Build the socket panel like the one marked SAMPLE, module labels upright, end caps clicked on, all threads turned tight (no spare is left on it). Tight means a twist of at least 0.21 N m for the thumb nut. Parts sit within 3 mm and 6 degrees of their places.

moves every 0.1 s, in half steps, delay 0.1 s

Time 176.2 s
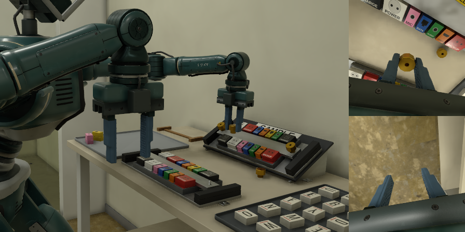C511 R482557427500600500582500557054e421528393 L544575590501600500574499432029e479533626

L395464566
L394466568
L394464565
L394464565
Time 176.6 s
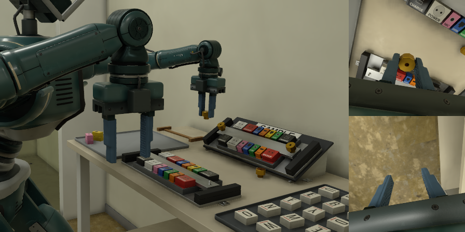C511 R482557427500600500582500557054e421528393 L522568603501600500574499432029e462532645

L395464566e406486563
L395464566e402486556
L395464566
R500500500 L398466563
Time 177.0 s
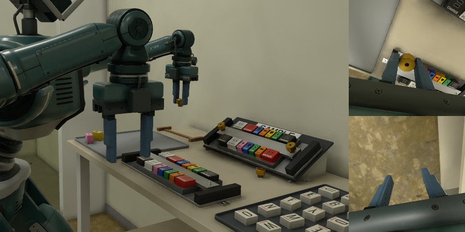C511 R482557427500600500582500557054e420528393 L501560617501600500574500432029e442529657

L405468559
L424474547
L448480533
L474490517
